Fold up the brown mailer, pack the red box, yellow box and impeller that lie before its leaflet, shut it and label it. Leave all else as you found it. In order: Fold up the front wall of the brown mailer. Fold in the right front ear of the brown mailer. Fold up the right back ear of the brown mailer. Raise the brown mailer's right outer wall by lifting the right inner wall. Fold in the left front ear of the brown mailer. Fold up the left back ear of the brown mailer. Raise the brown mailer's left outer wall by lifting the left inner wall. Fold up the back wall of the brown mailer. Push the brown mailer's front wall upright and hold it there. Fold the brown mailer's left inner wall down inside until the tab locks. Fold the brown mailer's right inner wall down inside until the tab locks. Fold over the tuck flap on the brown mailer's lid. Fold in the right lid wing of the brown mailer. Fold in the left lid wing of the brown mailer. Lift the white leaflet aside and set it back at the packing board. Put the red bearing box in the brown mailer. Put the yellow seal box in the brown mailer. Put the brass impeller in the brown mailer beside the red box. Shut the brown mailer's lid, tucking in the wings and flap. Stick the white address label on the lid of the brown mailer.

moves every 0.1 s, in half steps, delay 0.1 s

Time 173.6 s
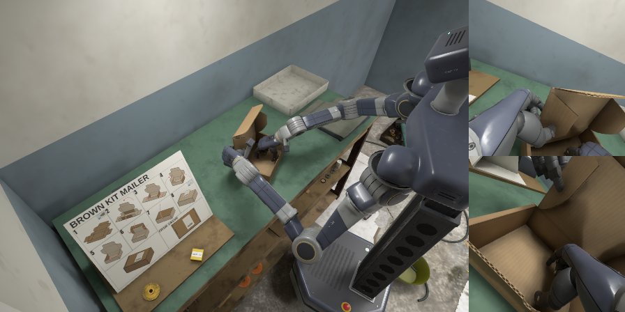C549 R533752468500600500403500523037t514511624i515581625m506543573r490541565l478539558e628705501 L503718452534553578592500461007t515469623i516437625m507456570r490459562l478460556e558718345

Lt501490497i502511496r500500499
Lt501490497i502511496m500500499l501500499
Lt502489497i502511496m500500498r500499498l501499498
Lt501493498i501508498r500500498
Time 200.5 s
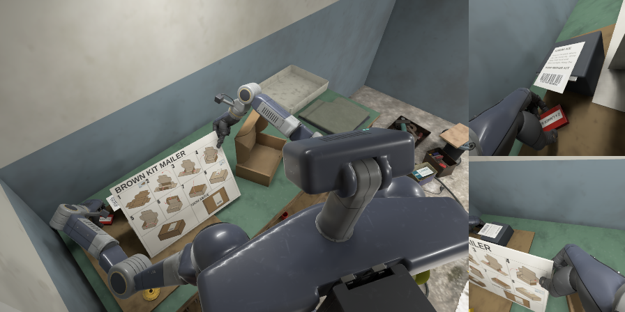C549 R482698438480577440442540571000t515538624i517551625m507545562r490543556l478542550e569674408 L369749387500600500508500400021t515479624i516428625m507457570r490460562l479460556e430699314

Lm500500497r500500497l500500498
Lt501489498m500500497r500500497l500500498
hold
Lm500500497r500499497l500499498
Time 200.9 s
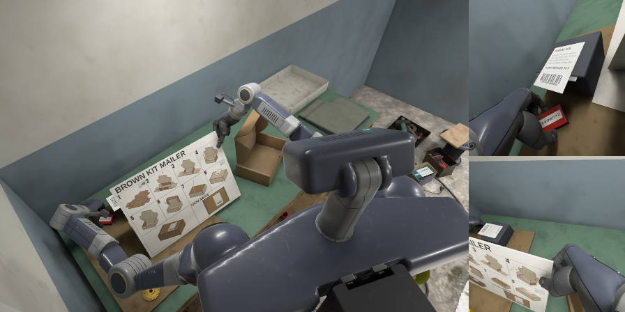C549 R482698438480577440442540571000t515538624i517551625m507545562r490543556l478542550e569674408 L369749387500600500508500400021t515479624i515428625m507457567r490460559l479460554e430699314

L502484498
L498460494
L496438492m500499498r500499499l500499498
L498426494
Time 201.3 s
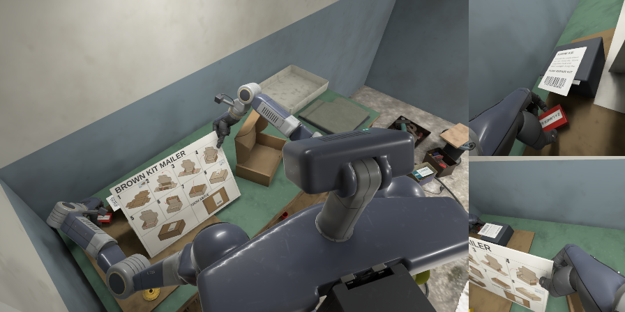C549 R482698438480577440442540571000t515538624i517551625m507545562r490543556l478542550e569674408 L368742386500600500508500400021t515479624i515428625m507456564r490459557l478459552e429697313

L500416496e482466493
L502410498m500499499r499499499e480462495
R498498494 L506404500e482460501
R490498488 L510396504e484456503
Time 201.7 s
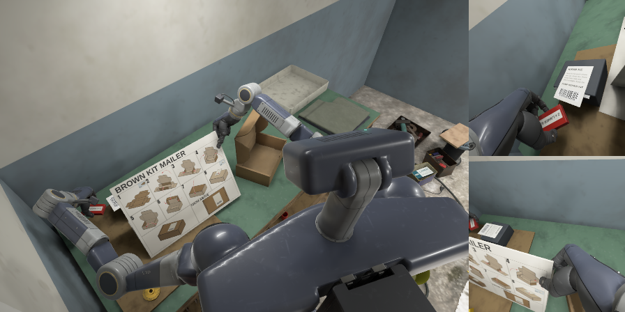C549 R482698438480577440442540571000t515538624i517551625m507545562r490543556l478542550e569674408 L368723386500600500508500400022t515479624i515428625m507455563r490458556l478458551e425690312

R479498477 L512392506
R467500467 L512392506
R459498460 L514394507
R458498458 L514396503
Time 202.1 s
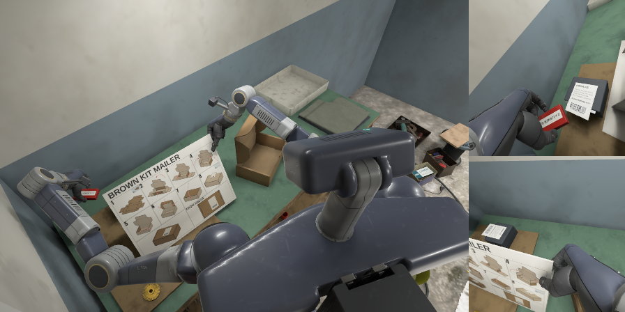C549 R475698432480577440442540571000t515538624i517551625m507545562r490543556l478542550e565674406 L370700388500600500509500400022t515479624i515428625m507455563r490458556l478458551e421679314

R458498458 L516398501
R458498458 L518400501e492440512
R458496458 L520402501e493438514
R458496458 L518402499e495432514
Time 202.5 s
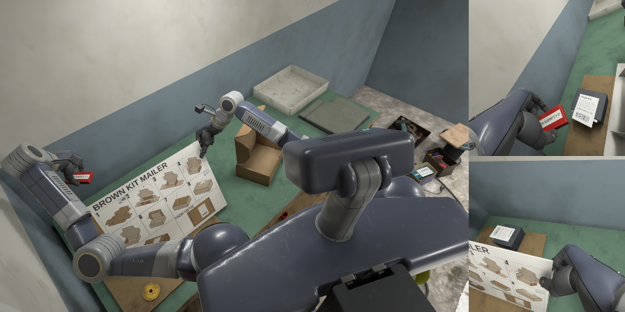C549 R464698423480577440442540571000t515538624i517551625m507545562r490543556l478542550e558673403 L373678388500600500508500400022t515479624i515428625m507455563r490458556l478458551e419667316

R460498458 L514422499e499446514
R459498460 L510462498
R465500467
R475502473 L502500498
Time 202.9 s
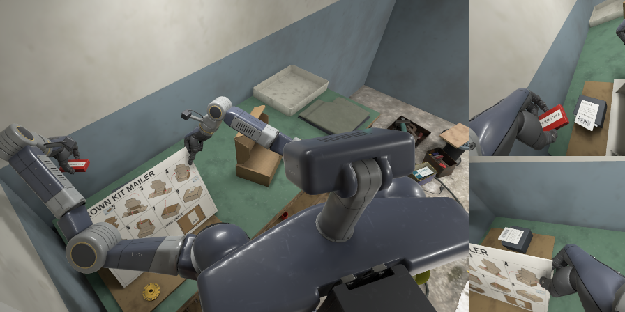C549 R455698415480577440442540571000t515538624i517551625m507545562r490543556l478542550e551672399 L375668389500600500508500400022t515479624i515428625m507455563r490458556l478458551e419660317

R487500483
R496498492
hold
hold
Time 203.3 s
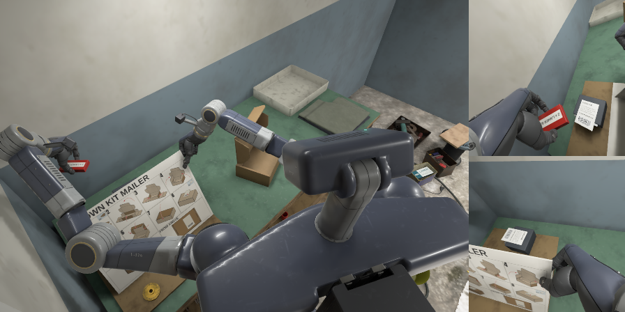C549 R453698413480577440442540571000t515538624i517551625m507545562r490543556l478542550e549672398 L375668389500600500508500400022t515479624i515428625m507455563r490458556l478458551e419660317

hold
Rt501506498i501494498
Rt500499500i500499500
Rt500498500i500501500
Rt500497500i500502500
Rt500496500i499503500
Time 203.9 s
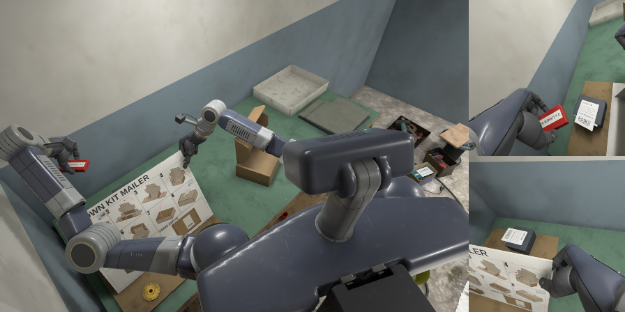C549 R453698414480577440442540571000t515536624i516553626m507545562r490543556l478542550e549672398 L375669389500600500508500400022t515479624i515428625m507455563r490458556l478458551e419660317

Rt500493500i498511500m500500502r500499502l500499501
Rt501495500m500499507r500497503l501498505
Rt500497500i499507499m500499505r500498506l500498504
Rm500499507r500499504l501498504
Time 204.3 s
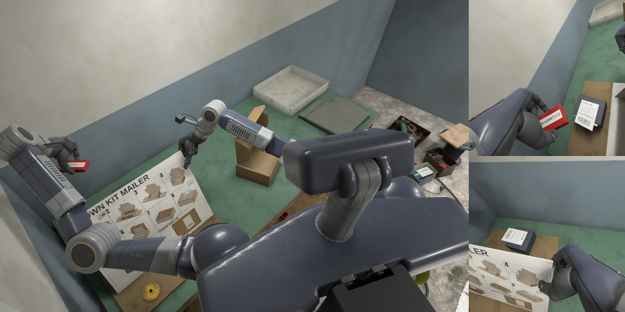C549 R453698413480577440442540571008t515530624i515563626m507544568r490541559l478540554e549672398 L375669388500600500508500400022t515479624i515428625m507455563r490458556l478458551e419660317

Ri500501500m500500505l500499504
R514496507t500493500i500508500m500500505r500500502l501500504
R529490523t501485500i500516500r500500502
R543490526504498502500t501482500i500518500r500500502
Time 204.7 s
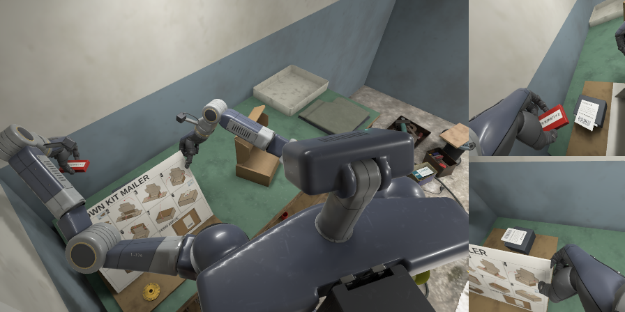C549 R455697416480577440442540571018t515524624i515570625m507544573r490541563l479539558e551672399 L375669388500600500508500400022t515479624i515428625m507455563r490458556l478458551e419660317

R550494510508492502500t500487500m500500501r500500502l500500501e541514524 Lt502489498r500499500
R557504484512484500500r500500502
R562510460518478501500r500500502
R560518444520476503500t500499500
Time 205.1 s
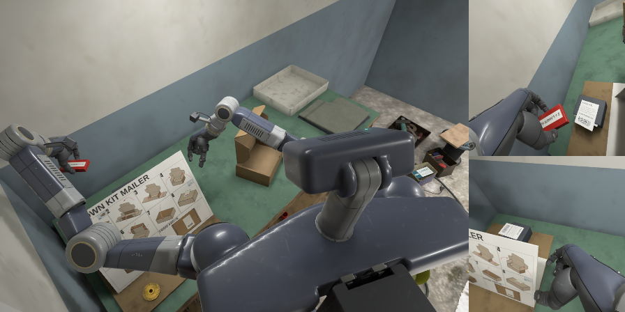C549 R467698414485583446434532568037t515511624i515582625m507544574r490541565l479539559e563678404 L375669389500600500508500400022t516479624i515428625m507455563r490457556l478458551e419660317

R554520438522474503500
R543524430522472501500
R525530421522474501500e522530497
R509534414522474503500e508524492
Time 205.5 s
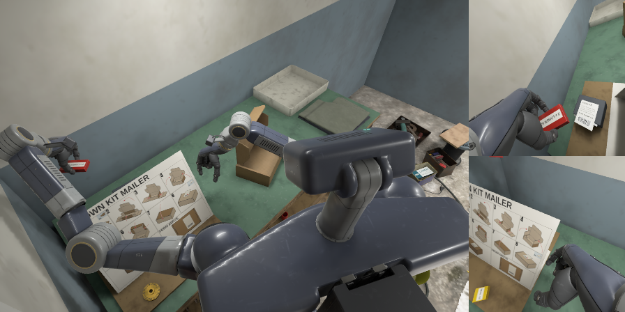C549 R476704400493591458421520558037t515511624i515582625m507544574r490541565l479539559e571688404 L375669388500600500508500400022t516479624i515428625m507455563r490457556l478458551e419660317

R497534408520474503500e494522488
R494536406520474503500e485518485
R494538406522474501500
R492538406522474503500
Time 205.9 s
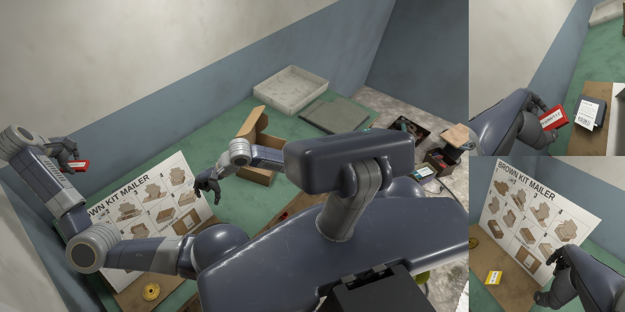C549 R474713380498596473411511544037t515511624i515582625m507544574r490541565l479539559e569692401 L375669388500600500508500400022t516479624i515428625m507455563r490457556l478458551e419660317

R487540407522474503500
R481544413522474503500
R475548417520476503500e459504476
R473550419520476503500e455500474
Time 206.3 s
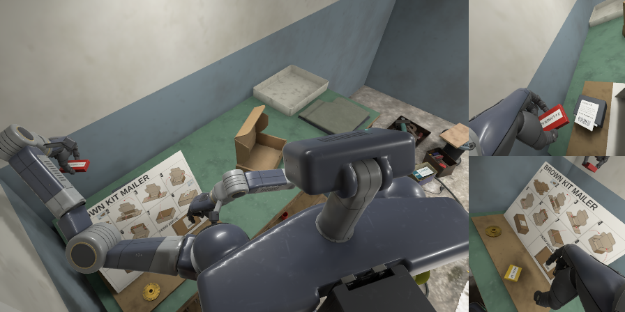C549 R470723362500599489404503527037t515511624i515582625m507544574r490541565l479539559e562694396 L375669388500600500508500400022t516479624i515428625m507455563r490457556l478458551e419660317

R471552421522476503500
R476540439516482503500
R491518470
R502502494502498500500
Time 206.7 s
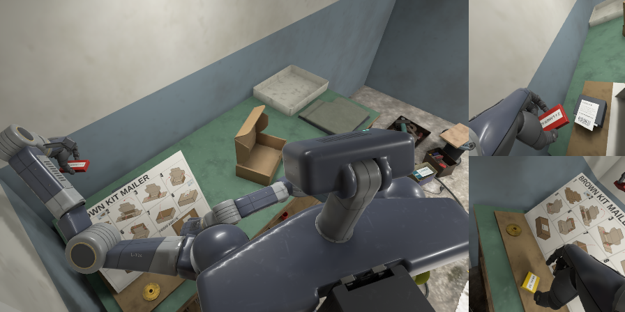C549 R465731350500600500401500515037t515511624i515582625m507544574r490541565l479539559e554695391 L375669388500600500508500400022t516479624i515428625m507455563r490457556l478458551e419660317

R504498500 Lt500489498
hold
R502514498498498502500
R504542496
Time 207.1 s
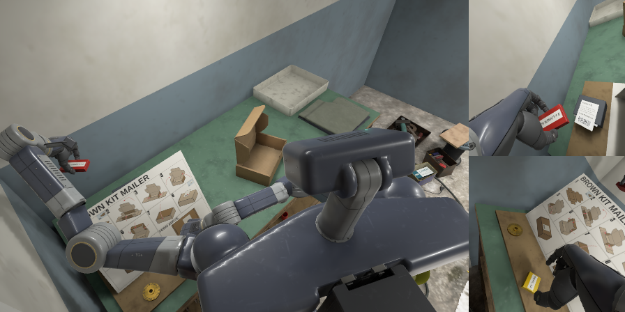C549 R465732350500600500401500514037t515511624i515582625m507544574r490541565l479539559e555696391 L375669389500600500508500400022t516479624i515428625m507455563r490457556l478458551e419660317

R508558498500496500500
R508560496e514520495
R506552498500496500500
R504542498
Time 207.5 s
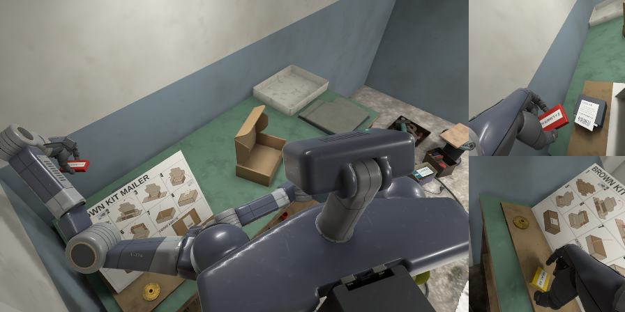C549 R466745349500600500401500511037t515511624i515582625m507544574r490541565l479539559e558701390 L375668389500600500508500400022t516479624i515428625m507455563r490457556l478458551e419660317

R502526498
R502510498
hold
hold
